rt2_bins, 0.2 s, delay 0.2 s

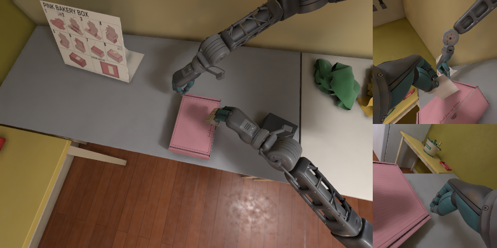R 676 -64 904, 16 8 -98, 86 47 18, 0, tips 15 41 124, 21 51 126, 4 50 125, -12 51 121. L 504 46 975, 57 -33 -75, -65 37 -66, 0, tips 15 -44 123, 21 -55 124, 4 -55 124, -12 -51 121. Base. Camera 541 273 1545, 14 -29 -95, -98 -18 -9

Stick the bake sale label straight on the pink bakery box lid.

0 128 128 128 128 128 128 255 128 128 128 128 128 128 128 128 128 128 128 128 147 122 128 131 125 157 255 128 128 128 128 128 128 128 128 128 128 128 128 128 128 128
